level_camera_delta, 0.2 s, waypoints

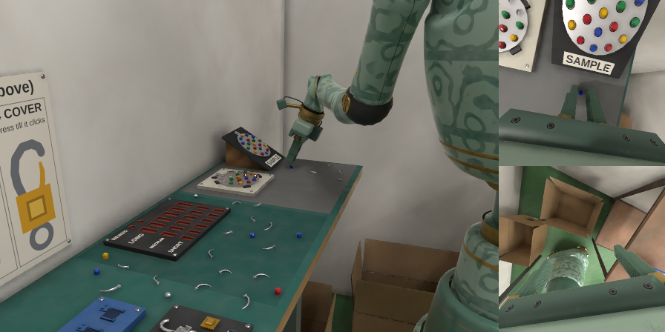R 646 239 1240, 0 100 0, 97 0 22, 110. L 115 359 1161, -35 93 14, 38 0 92, 17. Base. Camera 392, 0 31 95, 100 1 0

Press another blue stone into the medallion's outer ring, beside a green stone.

R500500500 L500511500500500500501 B500500500
